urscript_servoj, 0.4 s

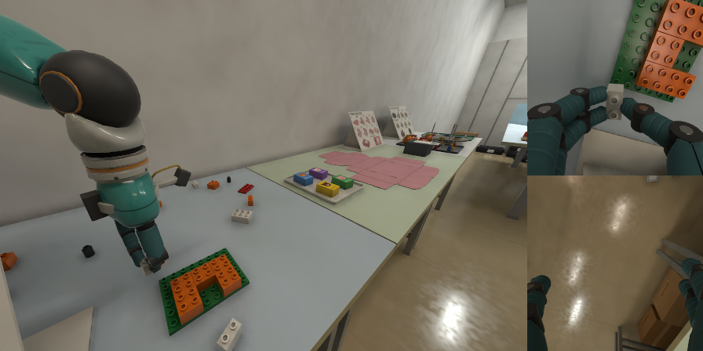R joints 74 107 -64 113 106 -85 -57, 352 -443 248, -1 0 -100, 14 99 0, 126, tips 0 -75 146, 12 74 147, -12 74 147. L joints 74 80 -87 132 -107 70 -36, 320 273 68, 2 5 -100, -31 -95 -5, 9, tips 0 13 144, 12 -14 146, -12 -13 146. Torso joints 482. Base. Head 22 22. Camera 194 34 294, 86 34 -38, 37 -93 0
servoj([1.2897, 1.8649, -1.1130, 1.9738, 1.8551, -1.4811, -0.9914]) # right
rq_move(0) # right
set_thumb([0.000, -0.075, 0.146]) # right
set_index([0.012, 0.074, 0.147]) # right
set_middle([-0.012, 0.074, 0.147]) # right
servoj([1.2993, 1.3904, -1.5127, 2.3062, -1.8657, 1.2280, -0.6266]) # left
rq_move(237) # left
set_thumb([0.000, 0.013, 0.144]) # left
set_index([0.012, -0.014, 0.146]) # left
set_middle([-0.012, -0.013, 0.146]) # left
set_torso([0.482])
set_base([0.000, 0.000, 0.0000])
set_head([0.3753, 0.3916])

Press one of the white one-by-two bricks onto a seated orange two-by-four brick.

servoj([1.2906, 1.8657, -1.1120, 1.9755, 1.8559, -1.4815, -0.9903]) # right
servoj([1.3452, 1.1733, -1.5309, 2.3532, -1.9331, 1.3035, -0.5964]) # left
rq_move(255) # left
set_thumb([0.000, -0.017, 0.126]) # left
set_index([0.012, 0.011, 0.133]) # left
set_middle([-0.012, 0.013, 0.132]) # left
